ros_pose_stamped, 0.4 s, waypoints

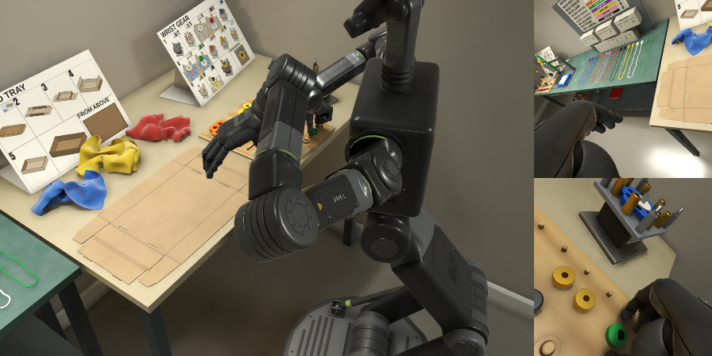R 256 -436 23, 0 1 -100, -16 -99 -1, 26, tips 15 19 125, 14 76 125, 7 44 74, -10 40 66, -22 39 59. L 277 240 387, 0 0 -100, -94 -34 0, 96, tips 15 12 123, 21 -106 124, 4 -106 125, -13 -107 122, -28 -104 102. Base. Camera -34 1056 1069, 23 -74 -64, -96 -27 -3
right_pose: {position: {x: 0.2562, y: -0.4356, z: 0.0227}, orientation: {x: -0.997, y: 0.080, z: 0.000, w: 0.003}}
right_gripper: {position: 0.0255}
right_thumb: {thumb_x: 0.0147, thumb_y: 0.0192, thumb_z: 0.1246}
right_index: {index_x: 0.0141, index_y: 0.0758, index_z: 0.1254}
right_middle: {middle_x: 0.0067, middle_y: 0.0437, middle_z: 0.0740}
right_ring: {ring_x: -0.0099, ring_y: 0.0400, ring_z: 0.0660}
right_little: {little_x: -0.0216, little_y: 0.0391, little_z: 0.0593}
left_pose: {position: {x: 0.2766, y: 0.2398, z: 0.3869}, orientation: {x: -0.819, y: 0.574, z: 0.001, w: 0.002}}
left_gripper: {position: 0.0960}
left_thumb: {thumb_x: 0.0150, thumb_y: 0.0120, thumb_z: 0.1231}
left_index: {index_x: 0.0211, index_y: -0.1056, index_z: 0.1242}
left_middle: {middle_x: 0.0040, middle_y: -0.1062, middle_z: 0.1253}
left_ring: {ring_x: -0.0125, ring_y: -0.1069, ring_z: 0.1215}
left_little: {little_x: -0.0281, little_y: -0.1044, little_z: 0.1022}
base: {forward: 0.0000, left: 0.0000, turn_left: 0.000}

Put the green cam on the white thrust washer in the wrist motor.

right_pose: {position: {x: 0.2560, y: -0.4343, z: 0.0193}, orientation: {x: -0.997, y: 0.078, z: 0.001, w: 0.000}}
right_gripper: {position: 0.0068}
right_thumb: {thumb_x: 0.0159, thumb_y: 0.0316, thumb_z: 0.1227}
right_index: {index_x: 0.0162, index_y: 0.0618, index_z: 0.1235}
right_middle: {middle_x: 0.0067, middle_y: 0.0437, middle_z: 0.0710}
right_ring: {ring_x: -0.0099, ring_y: 0.0399, ring_z: 0.0630}
right_little: {little_x: -0.0206, little_y: 0.0391, little_z: 0.0573}
left_pose: {position: {x: 0.2758, y: 0.2395, z: 0.3870}, orientation: {x: -0.818, y: 0.575, z: 0.001, w: 0.002}}
base: {forward: -0.0003, left: -0.0003, turn_left: 0.000}
